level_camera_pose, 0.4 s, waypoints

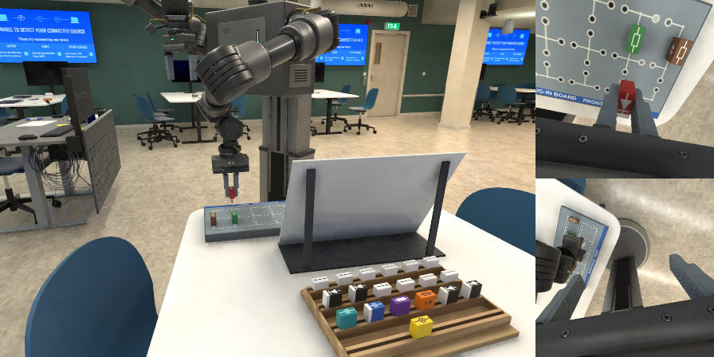R -272 24 1079, 0 100 0, -75 0 66, 110. L -116 377 970, 0 100 0, -98 0 -22, 16. Base. Camera 479, 0 32 95, 100 0 0
R432506520500600500425500566110 L471594493500600500402500478016 B500500500

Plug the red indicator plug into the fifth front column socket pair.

L471595493500600500402500481000
